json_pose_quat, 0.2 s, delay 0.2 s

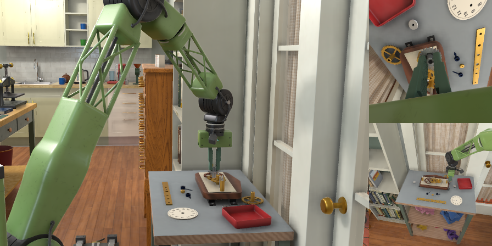R 742 4 125, 0 0 -100, -76 65 0, 13. Base. Camera -353 -889 526, 72 68 -16, 69 -72 1
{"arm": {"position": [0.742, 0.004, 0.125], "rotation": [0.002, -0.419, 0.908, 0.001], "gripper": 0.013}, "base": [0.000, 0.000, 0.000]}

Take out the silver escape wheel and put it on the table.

{"arm": {"position": [0.700, -0.012, 0.054], "rotation": [0.000, -0.418, 0.908, 0.002], "gripper": 0.007}}
